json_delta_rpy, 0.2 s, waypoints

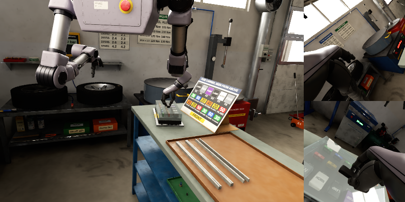R 503 -176 99, 1 1 -100, -26 97 1, 12, tips 15 33 123, 22 60 125, 5 59 125, -12 43 56, -28 40 51. L 408 287 309, 47 8 -88, -88 10 -46, 96, tips 15 12 123, 26 -105 124, 5 -106 125, -16 -106 122, -40 -102 103. Base. Camera -770 -263 508, 94 15 -29, 17 -98 5

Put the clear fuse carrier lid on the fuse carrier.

{"right": {"position": {"x": -1.1, "y": 0.0, "z": -7.0}, "rotation": {"roll": 0.1, "pitch": 0.1, "yaw": -0.2}, "grip": 0.00, "thumb": {"thumb_x": 3.6, "thumb_y": 31.4, "thumb_z": -14.0}, "index": {"index_x": -1.1, "index_y": -16.6, "index_z": -6.3}, "middle": {"middle_x": 0.0, "middle_y": -15.8, "middle_z": -7.3}, "ring": {"ring_x": 0.2, "ring_y": 0.1, "ring_z": 0.0}, "little": {"little_x": 0.2, "little_y": 0.1, "little_z": -0.1}}, "left": {"position": {"x": -0.4, "y": 0.6, "z": 0.4}}, "base": {"forward": 0.1, "left": 0.0, "turn_left": 0.0}}
